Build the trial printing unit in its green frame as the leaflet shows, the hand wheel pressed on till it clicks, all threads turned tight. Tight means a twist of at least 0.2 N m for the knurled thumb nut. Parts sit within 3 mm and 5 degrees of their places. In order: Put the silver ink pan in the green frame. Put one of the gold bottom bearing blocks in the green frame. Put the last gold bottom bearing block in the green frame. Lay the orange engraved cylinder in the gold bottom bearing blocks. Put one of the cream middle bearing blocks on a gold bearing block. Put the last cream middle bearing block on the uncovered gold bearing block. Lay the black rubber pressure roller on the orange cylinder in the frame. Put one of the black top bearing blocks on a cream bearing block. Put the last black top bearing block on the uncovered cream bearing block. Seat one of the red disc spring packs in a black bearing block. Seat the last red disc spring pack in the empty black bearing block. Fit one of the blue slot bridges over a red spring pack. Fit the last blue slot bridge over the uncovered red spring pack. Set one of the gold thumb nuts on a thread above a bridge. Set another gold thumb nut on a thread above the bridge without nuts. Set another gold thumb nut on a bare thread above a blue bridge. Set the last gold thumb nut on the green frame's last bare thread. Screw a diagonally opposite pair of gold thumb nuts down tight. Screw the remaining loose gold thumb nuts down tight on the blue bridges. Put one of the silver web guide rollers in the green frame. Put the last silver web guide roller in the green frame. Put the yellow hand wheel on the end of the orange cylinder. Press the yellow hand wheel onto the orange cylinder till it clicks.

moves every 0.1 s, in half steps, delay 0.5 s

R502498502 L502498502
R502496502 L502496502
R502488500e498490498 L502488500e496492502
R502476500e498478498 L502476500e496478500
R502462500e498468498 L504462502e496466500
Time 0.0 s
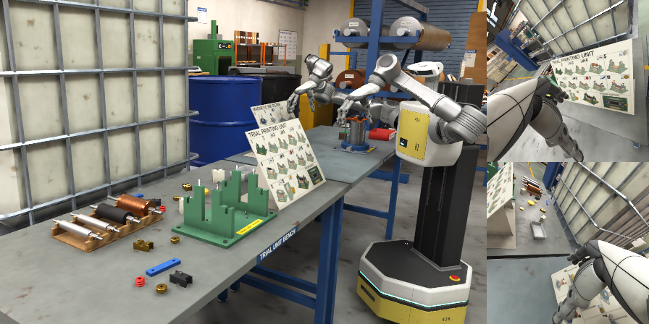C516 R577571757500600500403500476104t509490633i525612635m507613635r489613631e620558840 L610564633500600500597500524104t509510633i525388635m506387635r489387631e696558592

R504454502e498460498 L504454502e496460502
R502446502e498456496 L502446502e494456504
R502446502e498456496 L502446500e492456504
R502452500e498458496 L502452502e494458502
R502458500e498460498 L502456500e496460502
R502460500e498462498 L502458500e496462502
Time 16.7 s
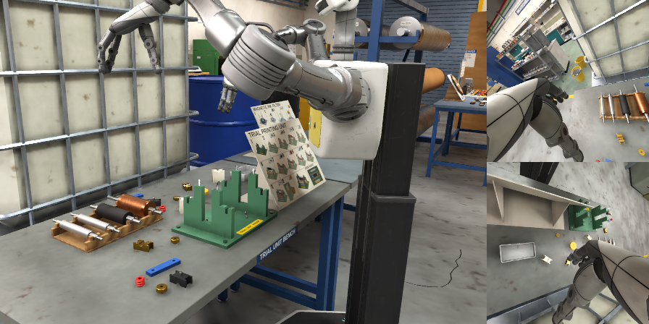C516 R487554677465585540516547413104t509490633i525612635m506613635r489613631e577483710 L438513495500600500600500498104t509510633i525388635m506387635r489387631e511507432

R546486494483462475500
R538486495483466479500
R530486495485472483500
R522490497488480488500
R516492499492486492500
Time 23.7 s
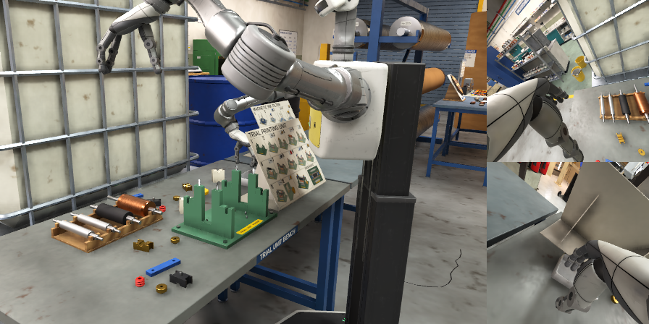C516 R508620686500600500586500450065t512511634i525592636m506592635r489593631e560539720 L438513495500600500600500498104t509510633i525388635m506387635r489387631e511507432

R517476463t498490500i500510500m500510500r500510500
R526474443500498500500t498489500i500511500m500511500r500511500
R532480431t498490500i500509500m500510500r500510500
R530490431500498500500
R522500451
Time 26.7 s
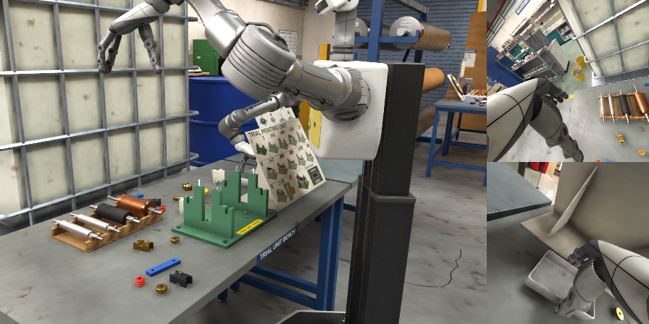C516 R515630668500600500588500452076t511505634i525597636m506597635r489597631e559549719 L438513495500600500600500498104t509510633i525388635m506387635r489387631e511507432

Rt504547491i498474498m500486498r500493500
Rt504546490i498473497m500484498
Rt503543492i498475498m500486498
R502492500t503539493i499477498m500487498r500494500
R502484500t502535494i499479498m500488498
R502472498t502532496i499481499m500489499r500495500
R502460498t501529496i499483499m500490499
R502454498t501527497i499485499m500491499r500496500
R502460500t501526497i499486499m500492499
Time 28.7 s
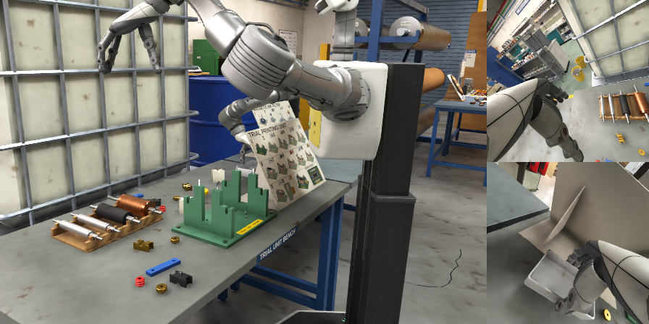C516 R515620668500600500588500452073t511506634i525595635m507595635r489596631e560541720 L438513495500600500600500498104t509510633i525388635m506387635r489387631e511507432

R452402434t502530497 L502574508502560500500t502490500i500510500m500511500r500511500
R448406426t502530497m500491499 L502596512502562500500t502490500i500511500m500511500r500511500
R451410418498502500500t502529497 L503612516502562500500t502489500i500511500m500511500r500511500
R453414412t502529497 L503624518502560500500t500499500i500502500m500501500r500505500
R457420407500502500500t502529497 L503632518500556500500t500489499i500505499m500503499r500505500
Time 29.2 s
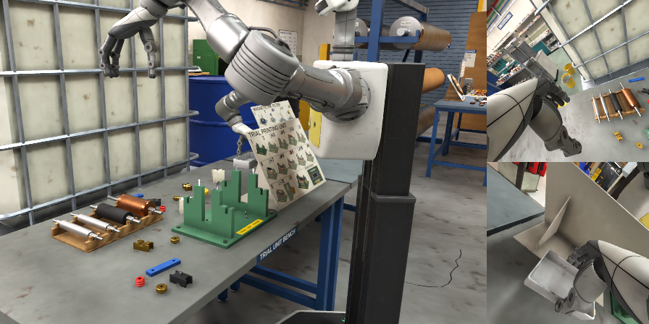C516 R511607664500600500588500452072t511506634i525595635m507595635r489595631e555538720 L438517496501600499596499473080t511497634i525401636m506401635r489400631e513510430

R459424403500502500500t502529497 L503636518500554500500t500501500i500502500m500502500r500501500
R463430397500502500500t501528497i499485499e394496437 L503636518502554500500t500497500i500505500m500505500r500503500
R467436393498504500500t501528497e398492429 L503636516502554500500i500500501m500501500
R474444387t501528497m500492499e402494423 L503636516500552500500t501482497i499509498m500503499
R480450381498502502500t501528498i499485500e407494417 L503636516500552500500t500500501i500501500m500501500
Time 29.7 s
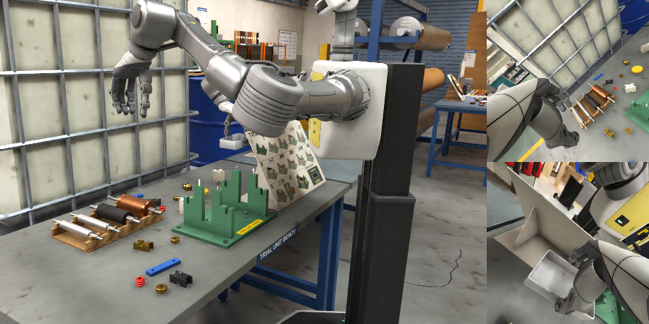C516 R498584645500600500587500451072t511506634i525594635m506595635r489595631e535540714 L438542499500600500568500427051t513483634i525416636m506416635r489417631e515525427

R486462377498502502500t501527498e413494411 L502634514500554500500t500501501i500501500m500500501
R492474376498504502500t501527498i499486500 L502632512500556502500t499507501m500501501
R500492374t501528497i499485499 L504626512500556502500m500501500
R508510376498504502500t502531496i499483499m500491499r500496500 L504612510500552502500
R516532380t502532496m500490499 L504588508498544500500
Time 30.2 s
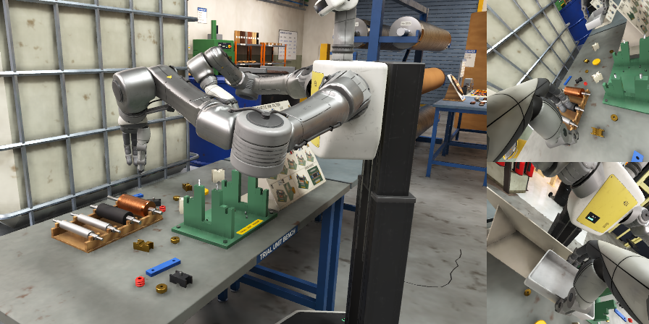C516 R487567618500600501586500449072t511506634i525594635m507595635r489595631e508539697 L438578504500600500526500404043t514478633i525419635m506419635r489419631e513544430

R520552391t502532496 L502558504498530500500
R523574405t502531496 L502528504498518502500
R525590419t502530497m499491499
R522604435t502529497i499484499 L502498502
R520614451t502528497i499485499
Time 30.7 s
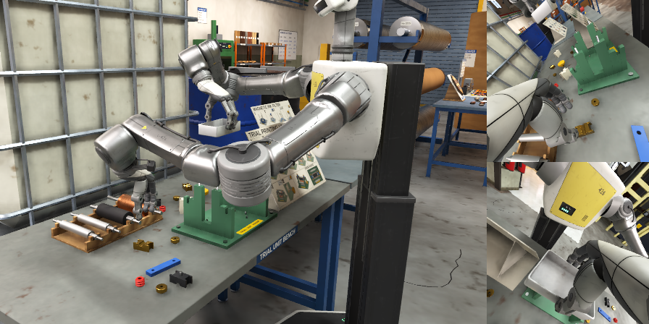C516 R485562586500600502585501447072t511506634i525594635m507595635r489595631e487538673 L438611507500600501478501402042t514479634i525421635m506420635r489419631e506561441

R517622465t502528497 L502498502500500500500
R515620476t502527497m500492499e522570487
R511612484t501527497
R508602492t501527498i499486500
R506586498t501526498
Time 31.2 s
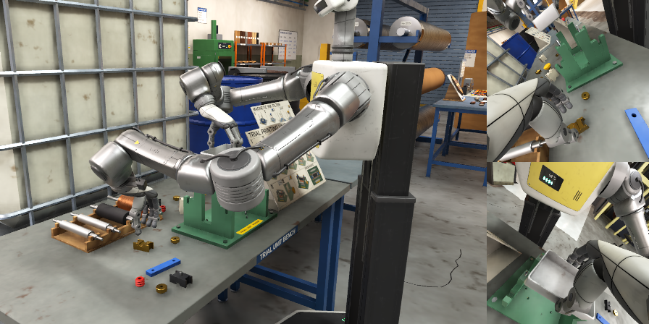C516 R490582562500600502585502447072t511506634i525594635m506595635r489595631e482551654 L439620507500600500464500407042t514479634i525421635m506420635r489419631e503564446

R504566502t501526498
R502544504t501527497
R502526502t502529497i499484499m500491499
R502514502t502530497
Rt502530497
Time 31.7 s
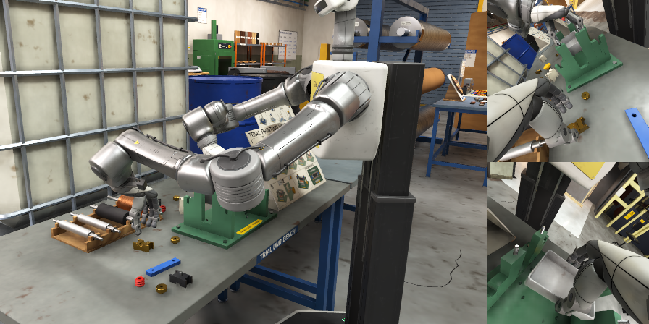C516 R492611555500600502585501447072t511506634i525594635m506595635r489595631e487568649 L439620507500600500464500407042t514479634i525421635m506420635r489419631e503564446

Rt502530497
Rt502529497
Rt502529497
Rt502529497
Rt502529497
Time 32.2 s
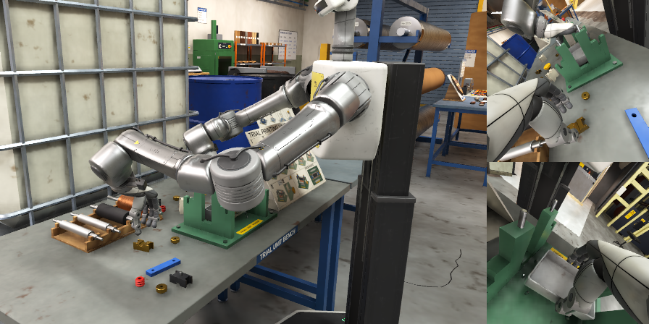C516 R492622555499600501585501447072t511506634i525595635m507595635r489595631e490574649 L439620507500600500464500407042t514479634i525421635m506420635r489419631e503564446

R502496504t502528497 L504496502
Rt502528497i499485499
Rt502528497
R502498502t502528497
Rt502528497m500492499
Rt502527498
R504500502500502500500t502527498i499486500
R506502504t502527498
R506504504t502527498
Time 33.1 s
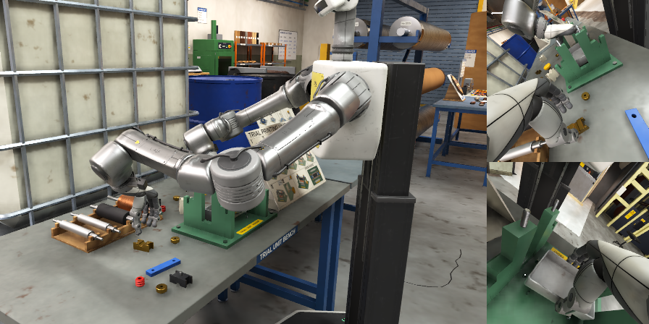C516 R492622556499600501585501447072t511506634i525595635m507595635r489595631e490574650 L439619507500600500464500407042t514479634i525421635m506420635r489419631e503564446

R504504504t502528497i499485499
R502506502t502530497i498483499m499491499
R502506502t502532496
R502508502t502531496
R502508502t502531496i499483499
R502508502t502531497
R502506502t502530497i499484499m500491499
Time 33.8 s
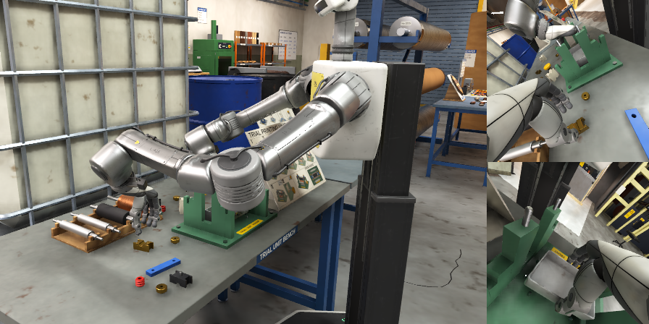C516 R493623556499600501584501446072t511506634i525595636m507595635r489595631e491575650 L439619507500600500464500407042t514479634i525421635m506420635r489419631e503564446

R502506502t502529497
R502504502t501528497
R502502502t501528497i499485499
Rt501527497m500492499
R502500502502500500500t501527498i499486500
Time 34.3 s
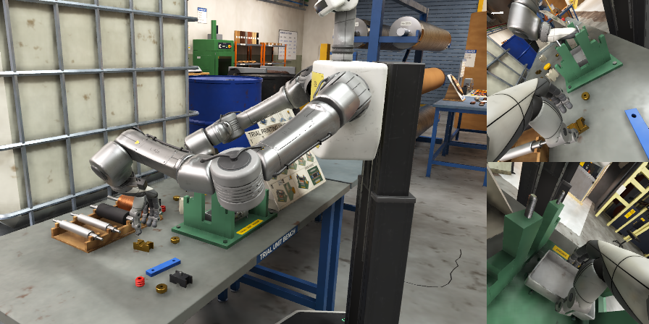C516 R493626556499600501584501446072t511506634i525595635m506595635r489595631e491576650 L439619507500600500464500407042t514479634i525421635m506420635r489419631e503564446

Rt501526498
Rt501526498 L502496502
Rt501527498 L502498502
Rt501529497i499485499 L502506502
Rt501530497i499484499 L502520502
Rt501531496i499483499m500491499 L502536504e496512512
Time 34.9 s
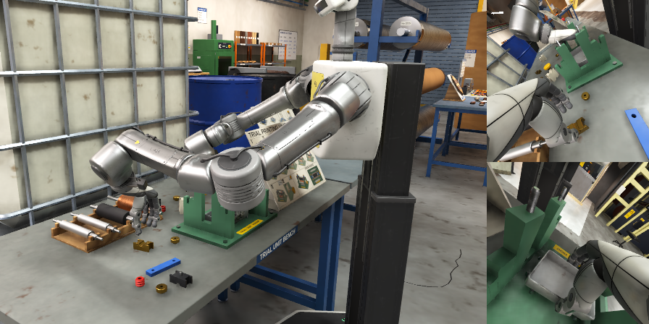C516 R493627556500600501584501446072t511506634i525594635m506595635r489595631e491577650 L439619507500600500464500407042t514479634i525421635m506420635r489419631e503564446

Rt501531496 L502546504
Rt501530497i499484500 L502546502
Rt501529497 L504540502t500499500i500502500m500501500r500502500
Rt501528497i500485499m500492499 L504528502i500501500m500500501r500503500
Rt501528497 L502514502t501491499i500505499m500502500r500503500
